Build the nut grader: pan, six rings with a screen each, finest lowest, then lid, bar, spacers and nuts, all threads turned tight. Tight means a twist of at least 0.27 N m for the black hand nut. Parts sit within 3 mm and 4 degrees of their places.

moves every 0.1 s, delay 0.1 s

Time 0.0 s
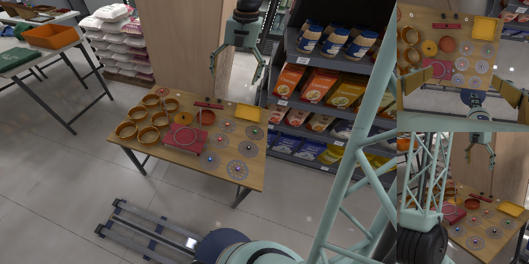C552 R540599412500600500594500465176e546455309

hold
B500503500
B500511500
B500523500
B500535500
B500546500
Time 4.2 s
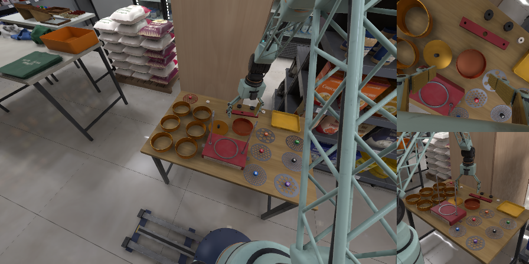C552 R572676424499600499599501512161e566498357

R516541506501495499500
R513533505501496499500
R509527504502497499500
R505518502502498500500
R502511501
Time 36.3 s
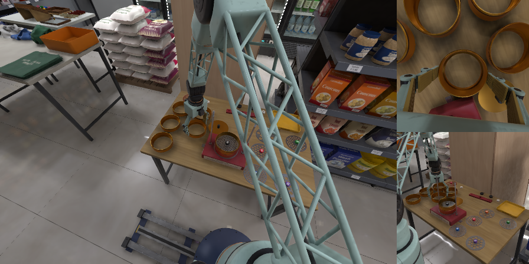C552 R496695421500600501577500564147e513508360

R528453503
R539458501
R547465498
R552473493
R555478489
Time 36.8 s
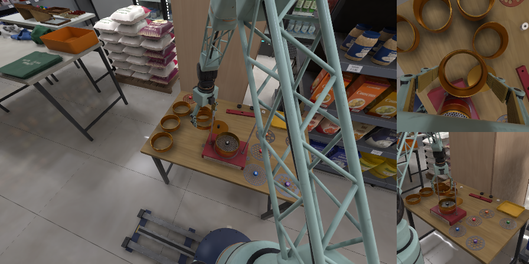C552 R513674421499600501577500564147e529492352

R555481485
R554484480
R550486472
R545489464
R531492454
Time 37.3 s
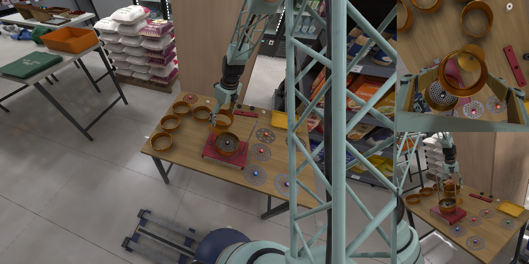C552 R538666412498600501577500564147e543483345

R517495447
R502500445
R493504449
R489508460
R489511470
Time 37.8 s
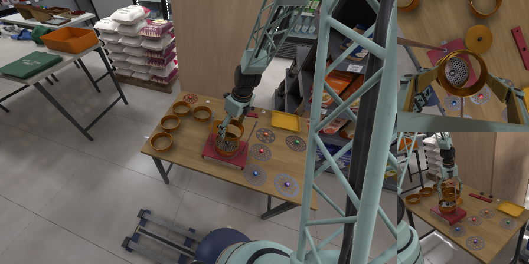C552 R546664387500600503577499564147e547473334

R493512483
R496510492
R498505498
R499502500
hold
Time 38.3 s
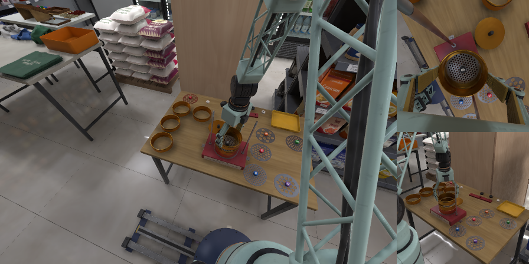C552 R542669378500600500577500564147e545474336

hold
R500502500
R500504500
R500506500
R500507500
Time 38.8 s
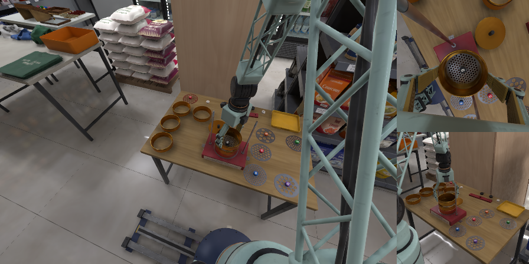C552 R542670378500600500577500564147e545475336

R500508500
R500508500
R500505500
hold
hold
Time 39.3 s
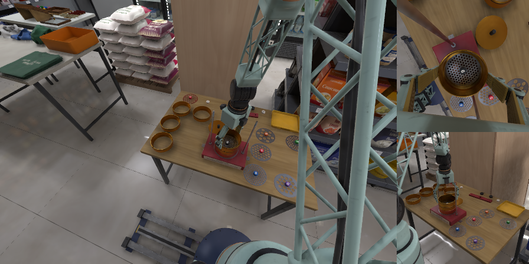C552 R542673378500600500577500564147e545477339

hold
hold
R499503500
hold
hold
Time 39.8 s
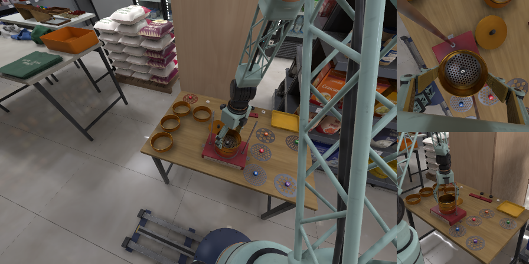C552 R542673378500600500577500564147e544477339

hold
R500502500500500500513
hold
hold
hold
hold
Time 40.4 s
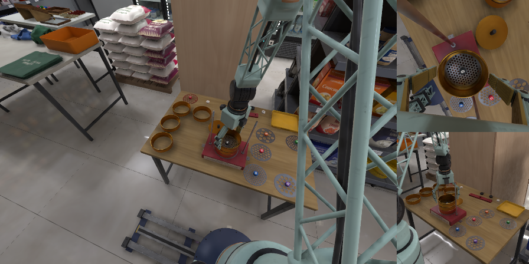C552 R542674378500600500577500564160e544478339

R500499500
hold
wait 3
R500499500
hold
hold
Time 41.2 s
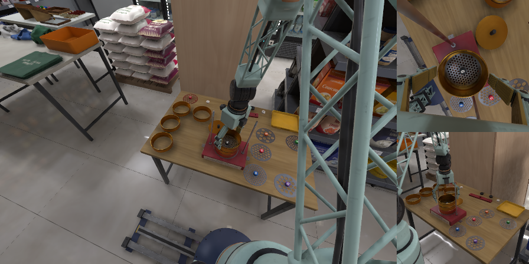C552 R542673378500600500577500564160e544477339

hold
R500495500
R500488498
R497479492
R493474483500500500460
R489474468500500500460
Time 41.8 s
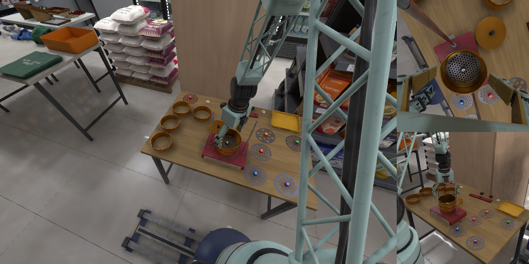C552 R542669377500600500577500564160e544474335

R487479455499500500460
R489487447499500500460
R494494445499500500460
R510505451499500500460
R526515459498500501460
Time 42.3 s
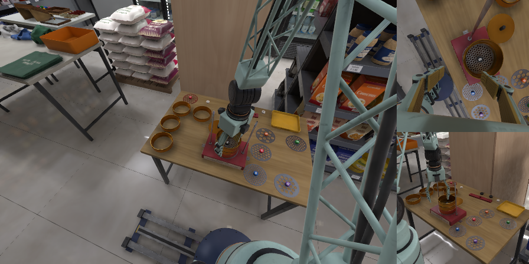C552 R537660353500600502577498564114e541462319

R540525472497500501460
R546529483498500500460
R547531491498500499462
R547532495
R547534496499500500500
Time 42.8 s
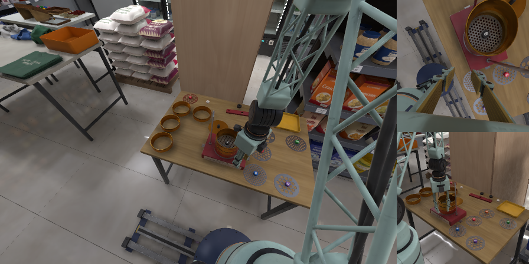C552 R558673341500600500577500564042e559472333

R545535497
R541534497
R536532498
R527528499
R519524500
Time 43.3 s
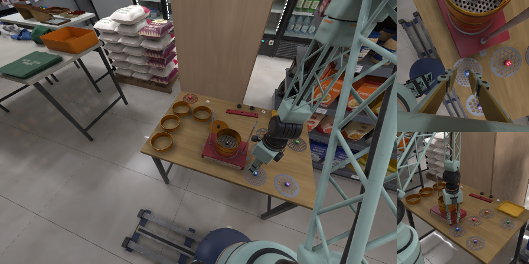C552 R578689339498600500577501564040e582488346

R510518500
R505512500
hold
hold
R500500500
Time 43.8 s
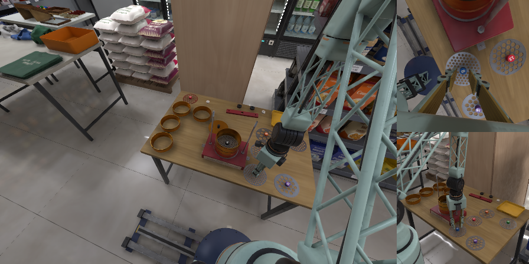C552 R582696339500600500577500564040e586494350

hold
R500501500
R500504501
R500509501
R500514501
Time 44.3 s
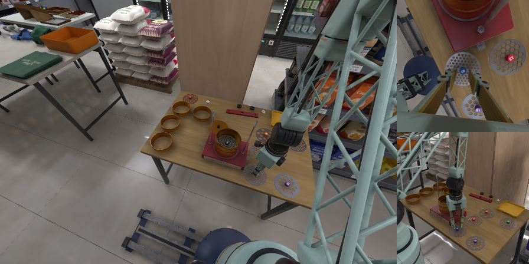C552 R582697339500600500577500564040e586495351

R500516501
R500514501
R500510500
hold
R500501500
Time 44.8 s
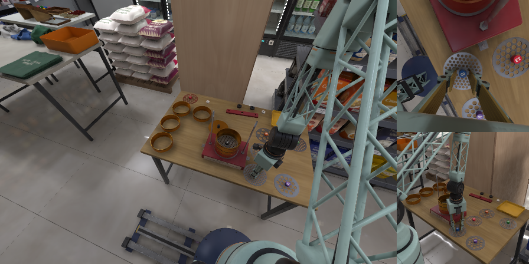C552 R582704339500600500577500564040e587502356

hold
R500500500500500500482
hold
hold
R500501500
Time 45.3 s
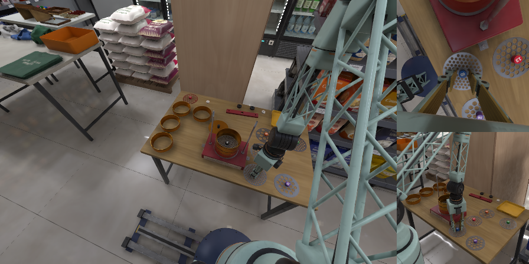C552 R582704339500600500577500564027e587502356

hold
hold
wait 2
R501495500
R503488499
R509477496
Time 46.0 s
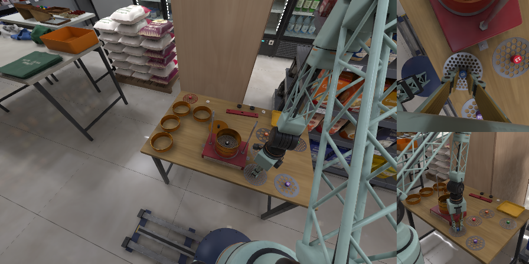C552 R583703339500600500577500564025e587502356

R515467493
R514456492
R507449493
R490450498
R472454503
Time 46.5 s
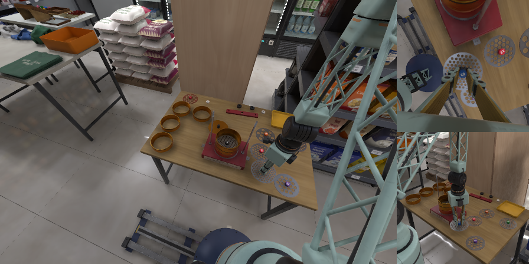C552 R586680336500600500577500564025e586477334

R458460510
R453465513
R451470518
R450473522
R450477527
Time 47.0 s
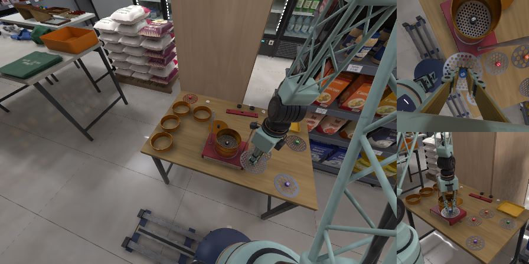C552 R566664342501600500577499564025e565464322

R452481533
R457487541
R464492547
R474500550
R481505548
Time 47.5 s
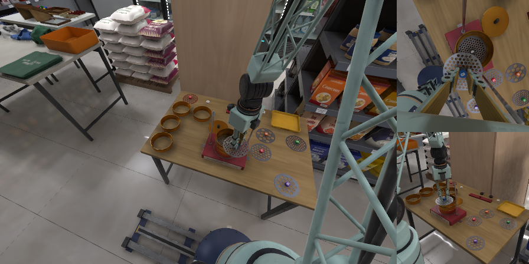C552 R545656364502600499577499564025e546462321

R489511541
R494513532
R497513520
R499511510
R499506503
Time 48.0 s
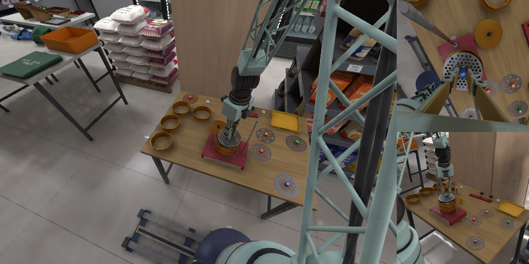C552 R542662378500600498577501564025e545470330

R500503501
hold
hold
R499503500
R499506500
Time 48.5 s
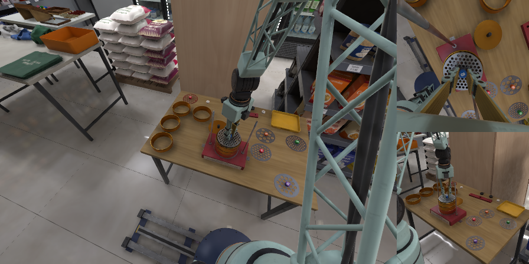C552 R542662378500600500577500564025e545470331

R500512500
R500514500
R500516500
R500515500
R500512500
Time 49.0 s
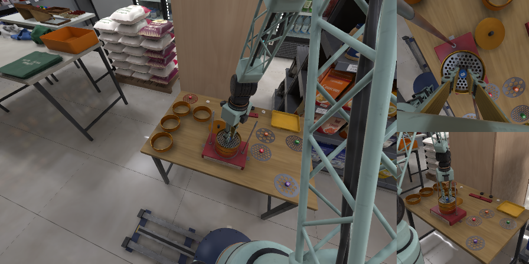C552 R542670378500600500577500564025e544475337

R500508500
R500504500
hold
hold
R500500500
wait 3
R500500500500500500514
hold
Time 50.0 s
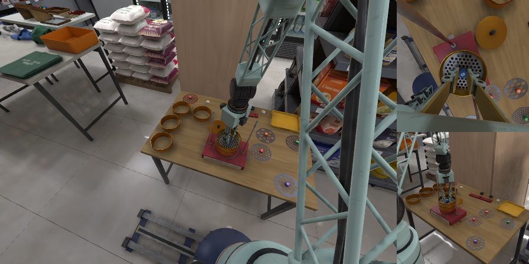C552 R542672378500600500577500564025e544477338

hold
hold
hold
hold
R500495500
R500488501
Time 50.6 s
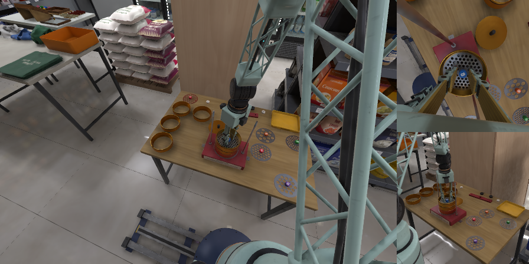C552 R542672378500600500577500564039e544477338

R500475502
R498467507
R493468523
R487478540500500500540
R483492552499500500540
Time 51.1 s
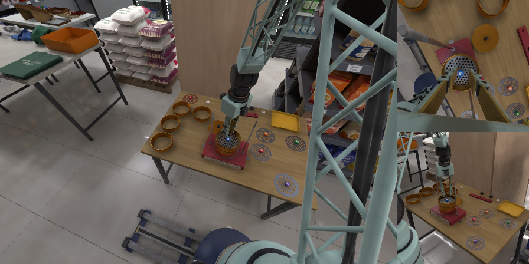C552 R540659385500600501577500564039e544469330

R481501554500500500540
R479510555501500500540
R478516553501500500540
R477522550502500500540
R477527548502500501540
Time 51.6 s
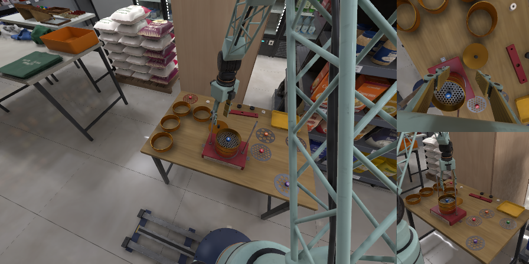C552 R529663414501600498577501564102e537484345

R476530546502500501540
R476531546503500501540
R476531546503500501532
R477530545
R477531546
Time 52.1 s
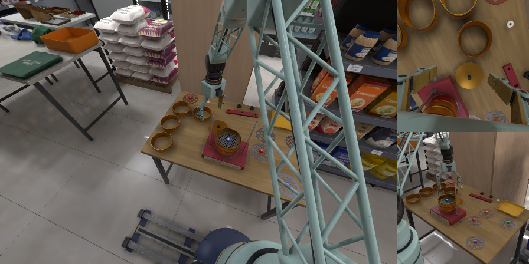C552 R519676435500600498577501564163e531500358

R478531546
R480529543
R482528538
R485525530
R489522523
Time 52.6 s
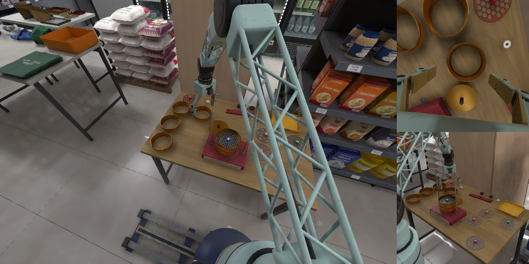C552 R509690456500600498577501564162e525523372

R494517514
R497512507
R499507502
hold
hold
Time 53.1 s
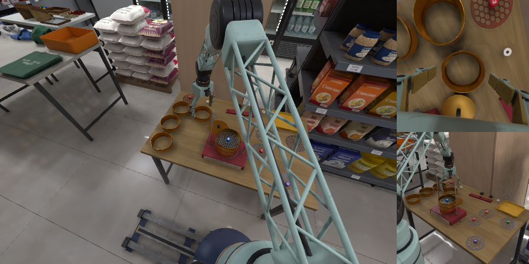C552 R506696461500600499577500564162e523533376

R501504500
R501508500
R501512500
R500512500
R500511500
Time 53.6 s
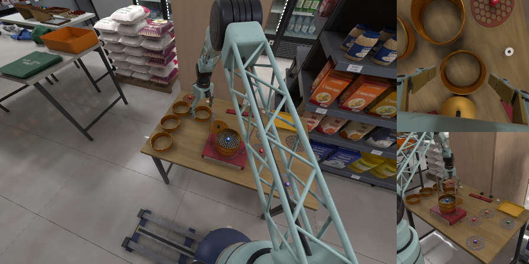C552 R507700461500600500577500564162e523535377

R500508500
R500504500
hold
R500500500500500500481
hold
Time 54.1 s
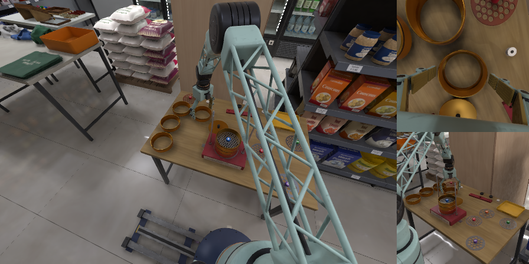C552 R507702461500600500577500564161e523536377

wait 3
R500501500
hold
hold
R501495499
R502489498
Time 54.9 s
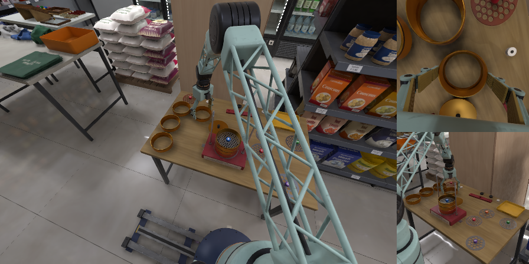C552 R507702461500600500577500564147e523536377

R507478492
R513470484
R521462475499499500500
R526459469
R529461467498499499500
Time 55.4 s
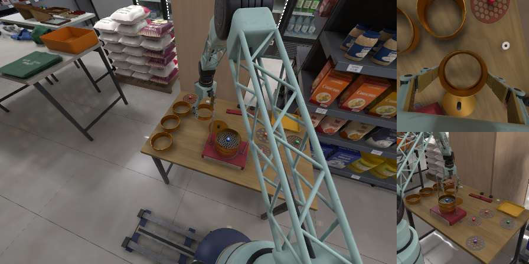C552 R512690455500600502576499564147e526523371

R531462466498499499500
R532464465
R533465464497499499500
R533468463
R533470461497499499500
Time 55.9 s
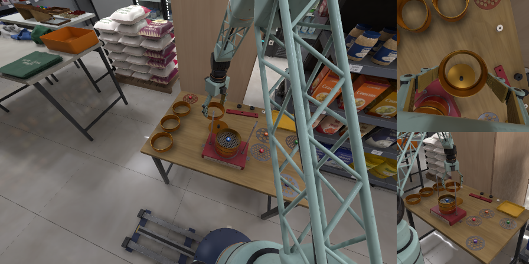C552 R529670436500600502575499566147e538495355

R531472458498498500500
R528475454
R523479450497499499500
R517484447497499499500
R510489444
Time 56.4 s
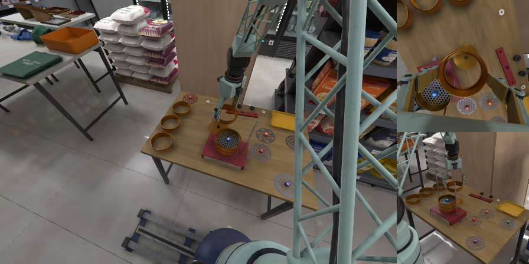C552 R543657412499600502574499568147e546476338

R505494442497499499500
R500499445497499499500
R497503451
R495507460497499500500
R495510470
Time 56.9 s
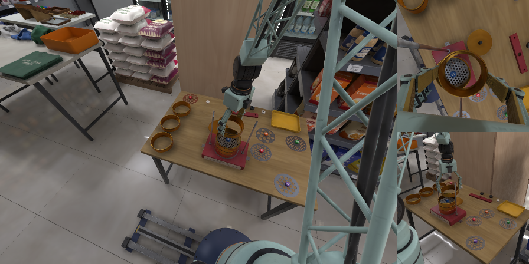C552 R544656385500600502573499569147e546467327

R497511482
R498509492
R499505497
hold
hold
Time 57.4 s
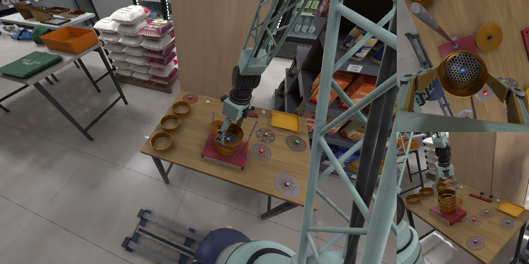C552 R542660378500600500572500569147e545468329

hold
R500501500
R500504500
R500506500
R500507500
R500508500
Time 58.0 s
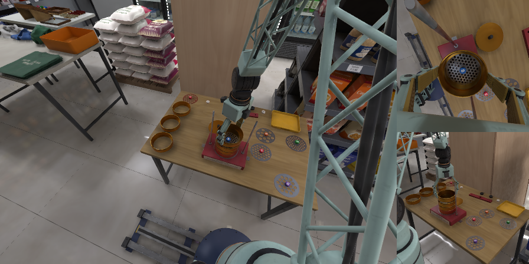C552 R542662378500600500572500569147e545470331

R500508500
R500505500
hold
hold
R500502500500500500514
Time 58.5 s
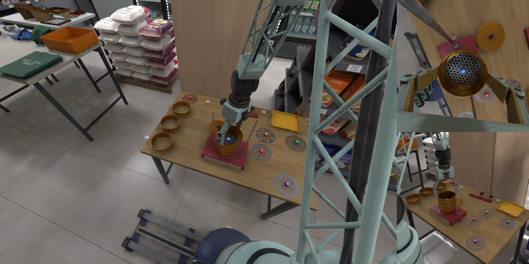C552 R542664378500600500572500569147e545471332

R500501500
hold
hold
hold
hold
hold
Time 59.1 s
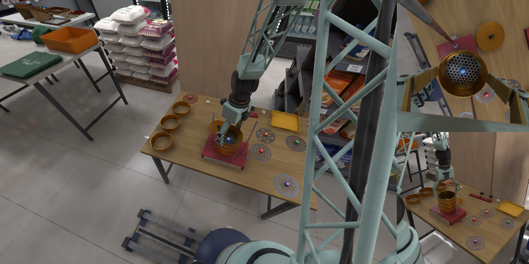C552 R542665378500600500572500569161e545471332

hold
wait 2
R500494500
R501488501
R508479504
R517476509500500500460
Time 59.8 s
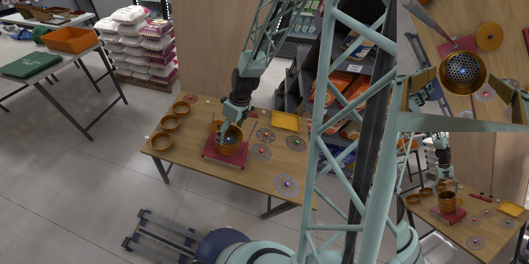C552 R543661379500600500572500569161e545470331

R532478516500500500460
R543485522500500500460
R551494525500500500460
R552498524500500499460
R553502522500500499460
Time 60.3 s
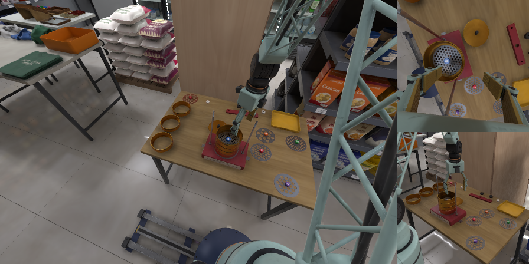C552 R562653388499600500572501570125e556467327

R554506522500500499460
R555510519501500498460
R555513515501501498460
R554516511501501498466
R554520508
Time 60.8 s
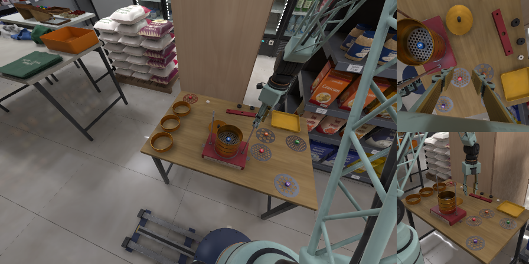C552 R592658398498600499572502569046e577475334

R553523503
R553525500
R552526497
R551527496
R551526495
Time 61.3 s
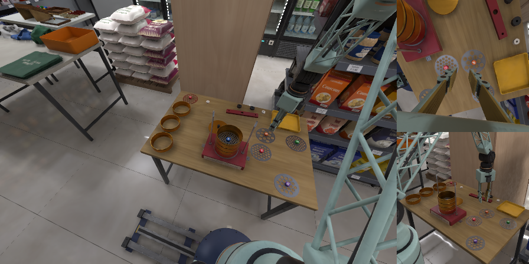C552 R616669398498600499572502569041e592484338

R553526496
R553525497501500498500
R553525497
R552525497
R552526497
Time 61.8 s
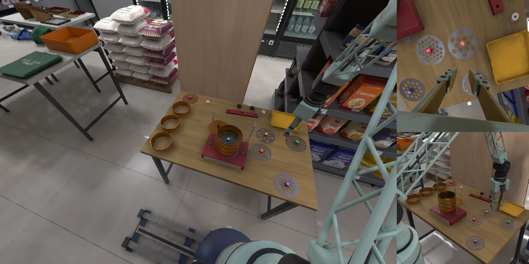C552 R643681396498600499572502569041e612495341

R547525497
R542523498
R534521499
R525519499
R515515498
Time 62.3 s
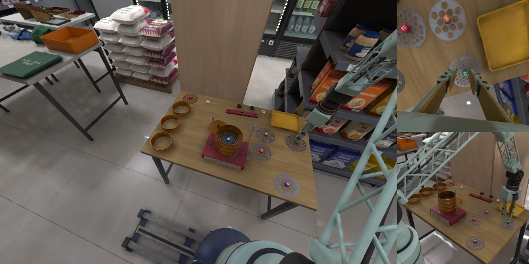C552 R665693394498600499572502569041e629510342

R507510500
R502505500
hold
hold
hold
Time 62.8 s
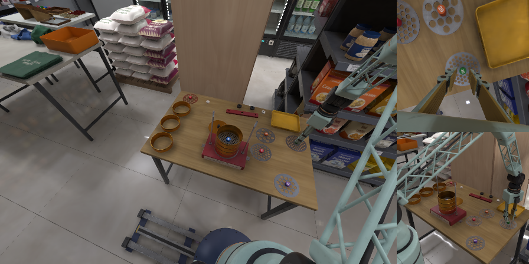C552 R667696394500600500572500569041e631512342

R500505500
R500510500
R500515500
R500515500
R500513500
